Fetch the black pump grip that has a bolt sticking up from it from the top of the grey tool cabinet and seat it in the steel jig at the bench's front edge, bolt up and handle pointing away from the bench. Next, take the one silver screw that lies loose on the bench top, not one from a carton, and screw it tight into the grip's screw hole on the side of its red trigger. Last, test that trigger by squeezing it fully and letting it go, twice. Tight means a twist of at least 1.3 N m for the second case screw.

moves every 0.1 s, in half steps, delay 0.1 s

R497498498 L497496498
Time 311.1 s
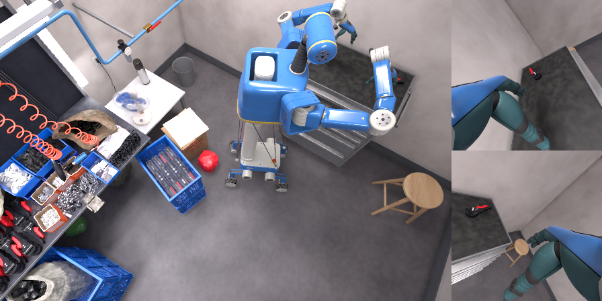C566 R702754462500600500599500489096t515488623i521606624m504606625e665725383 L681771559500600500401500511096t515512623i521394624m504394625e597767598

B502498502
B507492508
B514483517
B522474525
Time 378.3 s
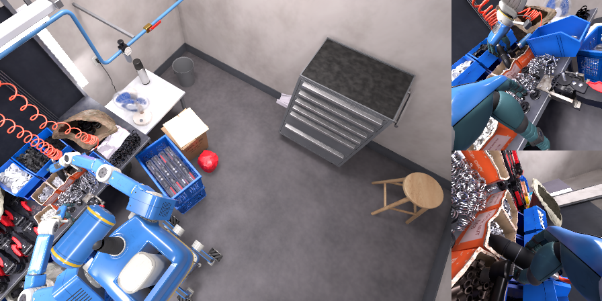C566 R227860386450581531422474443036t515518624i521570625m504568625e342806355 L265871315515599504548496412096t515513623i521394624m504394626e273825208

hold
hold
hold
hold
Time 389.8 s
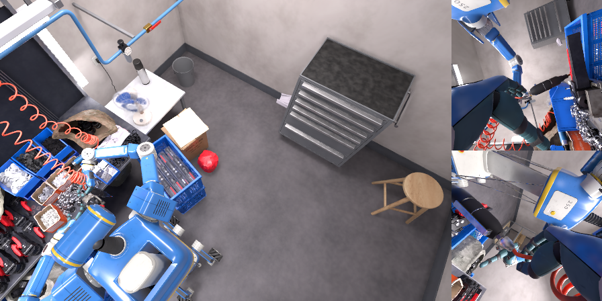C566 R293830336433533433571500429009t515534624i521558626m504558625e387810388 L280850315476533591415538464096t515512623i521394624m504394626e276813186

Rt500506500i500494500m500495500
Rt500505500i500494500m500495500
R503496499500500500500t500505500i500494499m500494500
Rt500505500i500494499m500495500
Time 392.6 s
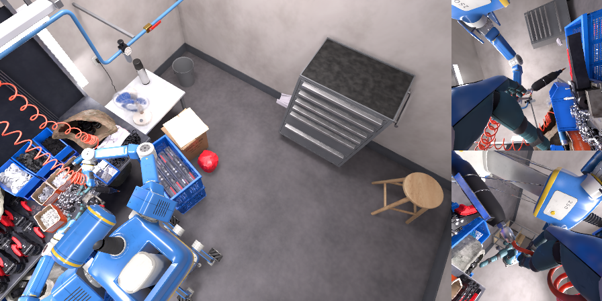C566 R293830336433532433571500429000t514543624i522548625m505547626e387810388 L280850315476533591415538464096t515512623i521394624m504394626e276813186

hold
hold
hold
hold
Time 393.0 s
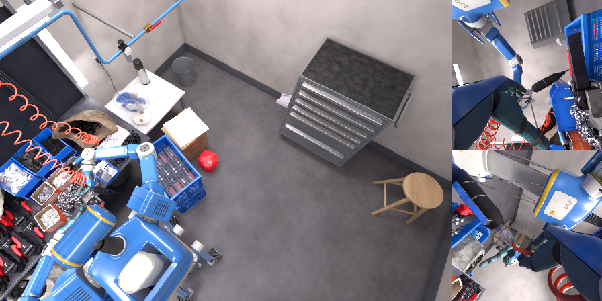C566 R292830336433532433571500429000t514543624i522548625m505547626e387810388 L280850315476533591415538464096t515512623i521394624m504394626e276813186

hold
hold
hold
hold
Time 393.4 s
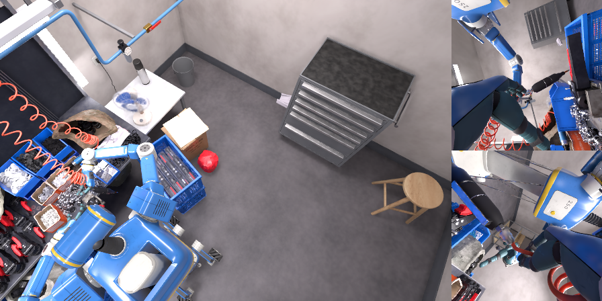C566 R292830336433532433571500429000t514543624i522548625m505547626e387810388 L280850315476533591415538464096t515512623i521394624m504394626e276813186

hold
hold
hold
hold
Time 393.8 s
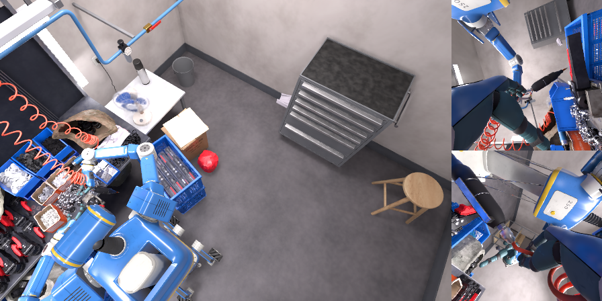C566 R293830336433532433571500429000t514543624i522548625m505547626e387810388 L280850315476533591415538464096t515512623i521394624m504394626e276813186

hold
hold
hold
hold
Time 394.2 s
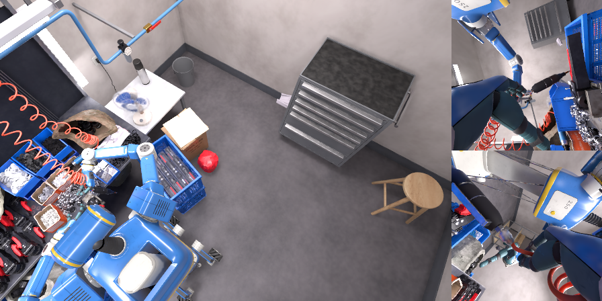C566 R292830336433532433571500429000t514543624i522548625m505547626e387810388 L280850315476533591415538464096t515512623i521394624m504394626e276813186

hold
hold
hold
hold
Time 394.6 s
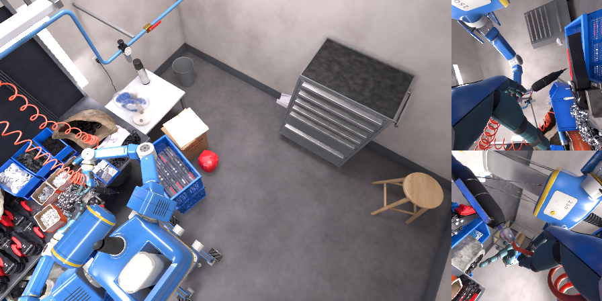C566 R293830336433532433571500429000t514543624i522548625m505547626e387810388 L280850315476533591415538464096t515512623i521394624m504394626e276813186

hold
hold
hold
hold
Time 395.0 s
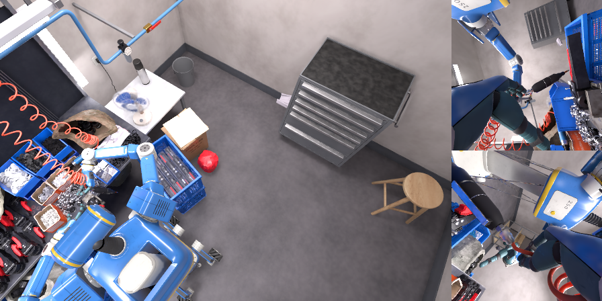C566 R292830336433532433571500429000t514543624i522548625m505547626e387810388 L280850315476533591415538464096t515512623i521394624m504394626e276813186

hold
hold
hold
hold
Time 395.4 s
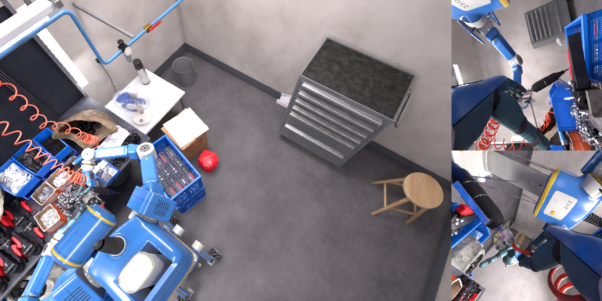C566 R293830336433532433571500429000t514543624i522548625m505547626e387810388 L280850315476533591415538464096t515512623i521394624m504394626e276813186

hold
hold
hold
hold
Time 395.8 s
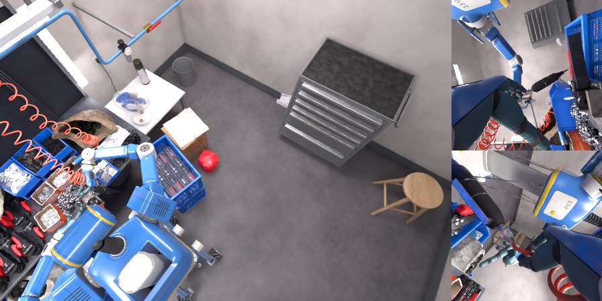C566 R293830336433532433571500429000t514543624i522548625m505547626e387810388 L280850315476533591415538464096t515512623i521394624m504394626e276813186

hold
hold
hold
hold
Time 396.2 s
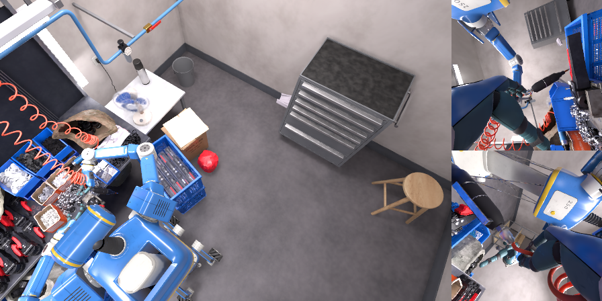C566 R292830336433532433571500429000t514543624i522548625m505547626e387810388 L280850315476533591415538464096t515512623i521394624m504394626e276813186

hold
hold
hold
hold
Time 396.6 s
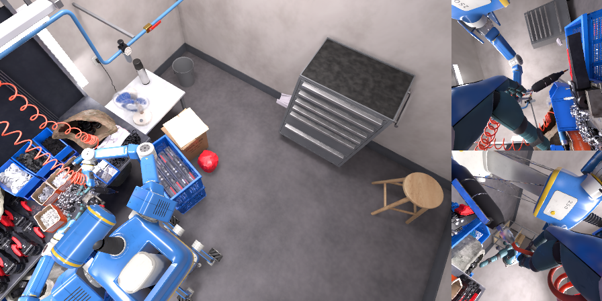C566 R293830336433532433571500429000t514543624i522548625m505547626e387810388 L280850315476533591415538464096t515512623i521394624m504394626e276813186

hold
hold
hold
hold
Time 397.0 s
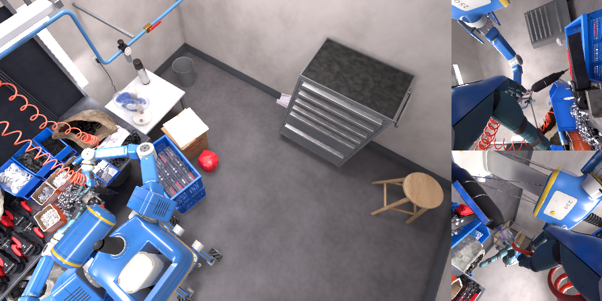C566 R292830336433532433571500429000t514543624i522548625m505547626e387810388 L280850315476533591415538464096t515512623i521394624m504394626e276813186

hold
hold
hold
hold
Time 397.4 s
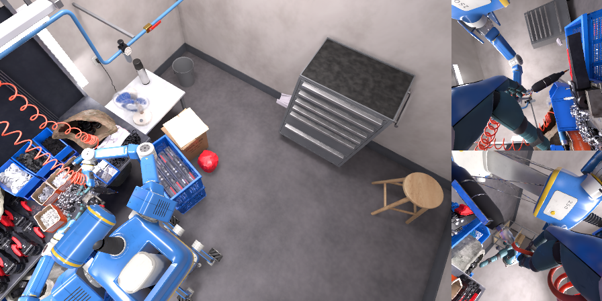C566 R292830336433532433571500429000t514543624i522548625m505547626e387810388 L280850315476533591415538464096t515512623i521394624m504394626e276813186

hold
hold
hold
hold
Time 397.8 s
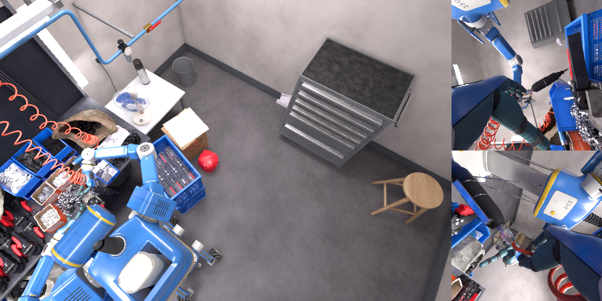C566 R292830336433532433571500429000t514543624i522548625m505547626e387810388 L280850315476533591415538464096t515512623i521394624m504394626e276813186

hold
hold
hold
hold
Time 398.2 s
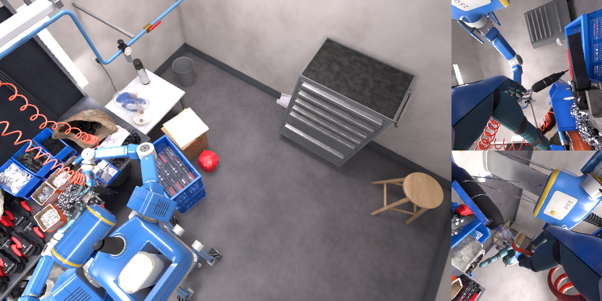C566 R292830336433532433571500429000t514543624i522548625m505547626e387810388 L280850315476533591415538464096t515512623i521394624m504394626e276813186

hold
hold
hold
hold
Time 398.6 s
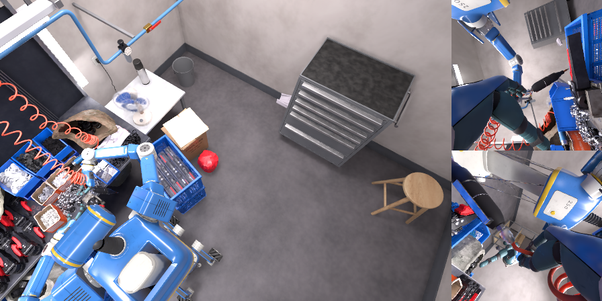C566 R292830336433532433571500429000t514543624i522548625m505547626e387810388 L280850315476533591415538464096t515512623i521394624m504394626e276813186

hold
hold
hold
hold
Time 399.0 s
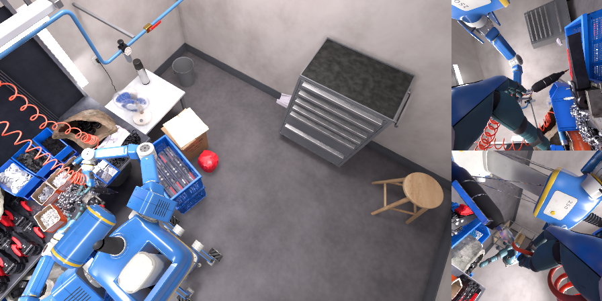C566 R292830336433532433571500429000t514543624i522548625m505547626e387810388 L280850315476533591415538464096t515512623i521394624m504394626e276813186

hold
hold
hold
hold
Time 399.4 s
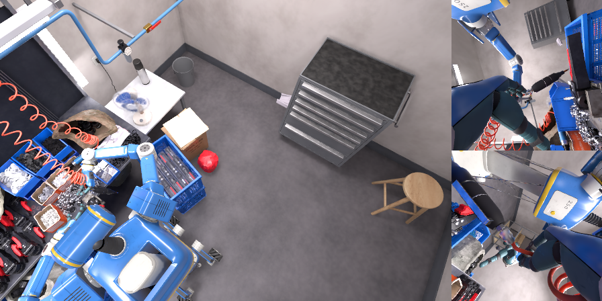C566 R292830336433532433571500429000t514543624i522548625m505547626e387810388 L280850315476533591415538464096t515512623i521394624m504394626e276813186

hold
hold
hold
hold
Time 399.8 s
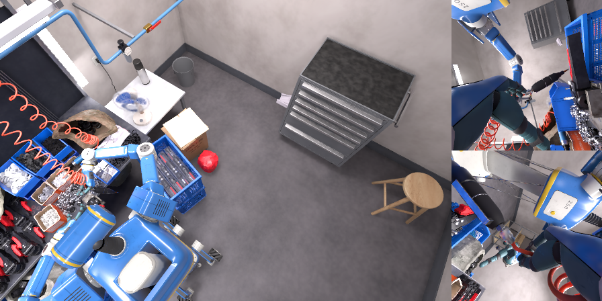C566 R292830336433532433571500429000t514543624i522548625m505547626e387810388 L280850315476533591415538464096t515512623i521394624m504394626e276813186

hold
hold
hold
hold
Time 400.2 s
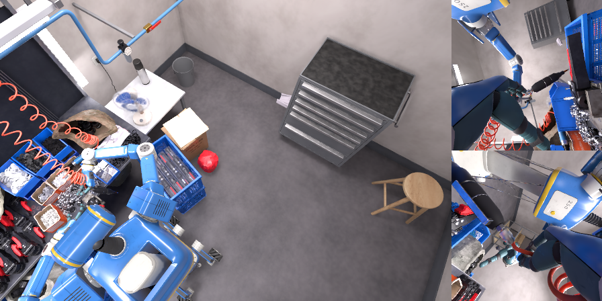C566 R292830336433532433571500429000t514543624i522548625m505547626e387810388 L280850315476533591415538464096t515512623i521394624m504394626e276813186

hold
hold
hold
hold
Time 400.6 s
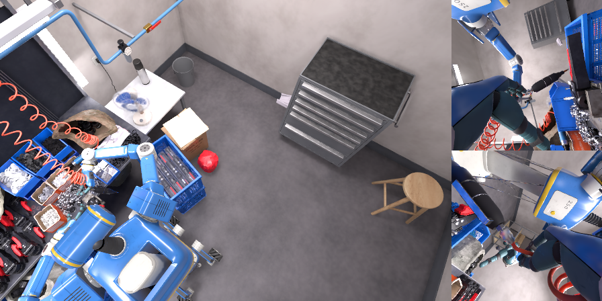C566 R292830336433532433571500429000t514543624i522548625m505547626e387810388 L280850315476533591415538464096t515512623i521394624m504394626e276813186

hold
hold
hold
hold
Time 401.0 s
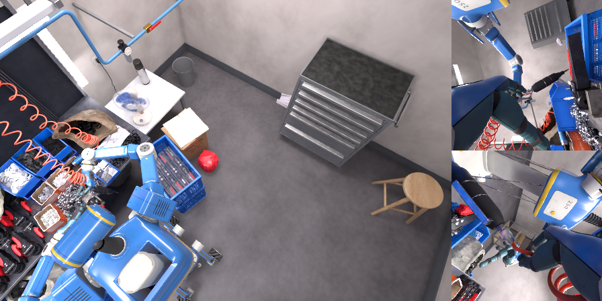C566 R292830336433532433571500429000t514543624i522548625m505547626e387810388 L280850315476533591415538464096t515512623i521394624m504394626e276813186

hold
hold
hold
hold
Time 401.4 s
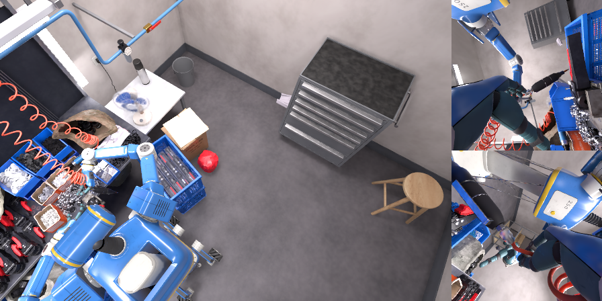C566 R292830336433532433571500429000t514543624i522548625m505547626e387810388 L280850315476533591415538464096t515512623i521394624m504394626e276813186

hold
hold
hold
hold
